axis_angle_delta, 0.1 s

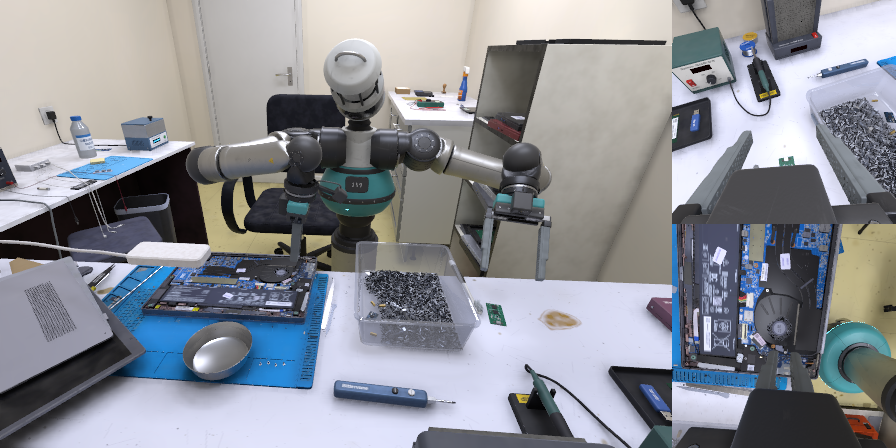R 359 -131 66, 0 -12 -99, -100 0 0, 15. L 472 282 127, 72 -20 -66, -27 -96 0, 79. Camera 992 -1 472, -89 -6 -46, -7 100 1

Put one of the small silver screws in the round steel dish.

right position: -0.3 -0.1 -0.5; rotation: -0.77 0.24 0.59 1.3
